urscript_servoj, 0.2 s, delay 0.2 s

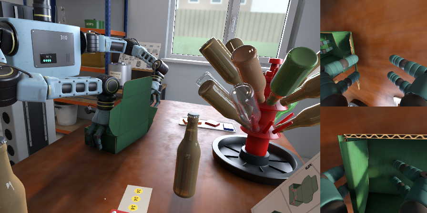R joints 66 25 -85 99 -114 93 162, 424 -65 764, 0 -10 -100, -2 99 -10, 63, tips 19 -40 124, 19 40 123, -19 40 123, -19 -40 124. L joints 90 80 -108 107 -64 61 103, 414 278 824, 1 -52 -86, 4 85 -52, 53, tips 19 35 117, 19 -34 117, -19 -34 117, -19 35 118. Torso joints 621. Base. Camera 907 -622 1136, -41 87 -29, 89 44 7
servoj([1.1456, 0.4387, -1.4796, 1.7202, -1.9968, 1.6270, 2.8199]) # right
rq_move(110) # right
set_thumb([0.019, -0.040, 0.124]) # right
set_index([0.019, 0.040, 0.123]) # right
set_middle([-0.019, 0.040, 0.123]) # right
set_ring([-0.019, -0.040, 0.124]) # right
servoj([1.5791, 1.4037, -1.8811, 1.8751, -1.1169, 1.0716, 1.8022]) # left
rq_move(134) # left
set_thumb([0.019, 0.035, 0.117]) # left
set_index([0.019, -0.034, 0.117]) # left
set_middle([-0.019, -0.034, 0.117]) # left
set_ring([-0.019, 0.035, 0.118]) # left
set_torso([0.621])
set_base([0.000, 0.000, 0.0000])

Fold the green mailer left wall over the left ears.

servoj([1.1418, 0.4175, -1.4972, 1.6935, -2.0084, 1.6333, 2.8236]) # right
rq_move(92) # right
set_thumb([0.019, -0.039, 0.123]) # right
set_index([0.019, 0.048, 0.125]) # right
set_middle([-0.019, 0.043, 0.125]) # right
servoj([1.6375, 1.3052, -1.9351, 1.9612, -1.2265, 1.0137, 2.0118]) # left
rq_move(132) # left
set_index([0.019, -0.035, 0.117]) # left
set_middle([-0.019, -0.035, 0.117]) # left
set_ring([-0.019, 0.035, 0.117]) # left
set_base([0.000, 0.000, -0.0001])
